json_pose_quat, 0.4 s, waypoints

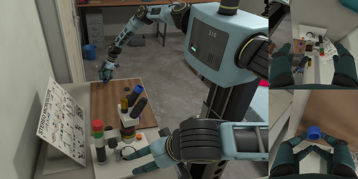R 402 -582 61, 47 14 -87, -32 95 -2, 28, tips 19 -20 130, 19 24 131, -19 4 126, -19 -5 126. L 444 272 347, 6 -54 -84, 99 12 0, 112, tips 19 66 131, 19 -66 131, -19 -66 131, -19 66 131. Base. Camera 623 567 811, -29 -75 -59, -93 36 1
{"right": {"position": [0.402, -0.582, 0.061], "rotation": [0.251, -0.161, 0.954, 0.033], "gripper": 0.028, "thumb": [0.019, -0.020, 0.130], "index": [0.019, 0.024, 0.131], "middle": [-0.019, 0.004, 0.126], "ring": [-0.019, -0.005, 0.126]}, "left": {"position": [0.444, 0.272, 0.347], "rotation": [0.211, 0.637, 0.716, -0.190], "gripper": 0.112, "thumb": [0.019, 0.066, 0.131], "index": [0.019, -0.066, 0.131], "middle": [-0.019, -0.066, 0.131], "ring": [-0.019, 0.066, 0.131]}, "base": [0.000, 0.000, 0.000]}

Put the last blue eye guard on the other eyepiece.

{"right": {"position": [0.407, -0.482, 0.142], "rotation": [0.212, -0.384, 0.898, -0.030], "gripper": 0.013, "thumb": [0.019, 0.012, 0.112], "index": [0.019, -0.026, 0.097], "middle": [-0.019, -0.025, 0.103], "ring": [-0.019, 0.024, 0.103]}, "left": {"position": [0.443, 0.273, 0.347], "rotation": [0.212, 0.637, 0.716, -0.191]}}
